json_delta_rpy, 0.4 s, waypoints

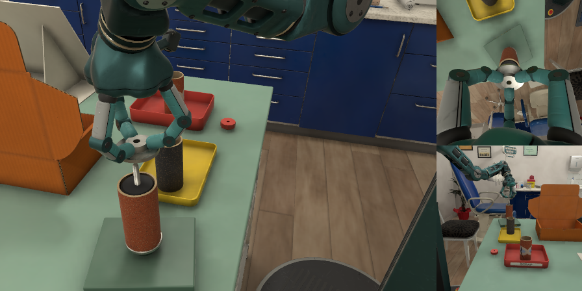R 272 474 1053, 0 0 -100, -95 32 0, 22, tips 0 -20 135, 17 10 135, -16 9 136. Base. Camera -33 720 1320, 48 -67 -56, -80 -60 4

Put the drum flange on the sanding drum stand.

{"arm": {"position": {"x": -1.6, "y": 8.0, "z": -10.0}, "rotation": {"roll": -0.1, "pitch": -0.1, "yaw": -0.1}, "grip": 0.05, "thumb": {"thumb_x": 0.0, "thumb_y": 3.9, "thumb_z": -2.2}, "index": {"index_x": -7.5, "index_y": -4.1, "index_z": -4.4}, "middle": {"middle_x": 7.2, "middle_y": -4.5, "middle_z": -4.5}}, "base": {"forward": -0.1, "left": 0.0, "turn_left": 0.0}}
